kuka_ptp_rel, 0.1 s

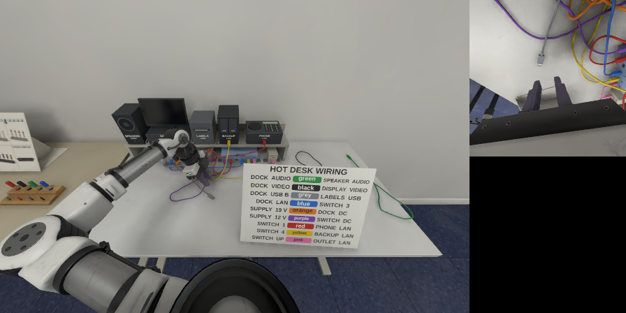R joints -78 90 90 108 -110 -83 71, 667 114 108, -5 -36 -93, 98 -18 1, 27. Torso joints 634. Base. Head 0 43. Camera 253 0 631, 73 0 -68, 0 -100 0

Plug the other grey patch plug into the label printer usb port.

PTP_REL {A1 0.50, A2 -0.39, A3 0.82, A4 -0.04, A5 0.12, A6 -0.07, A7 1.91}
SET_torso({t1 -5.2})
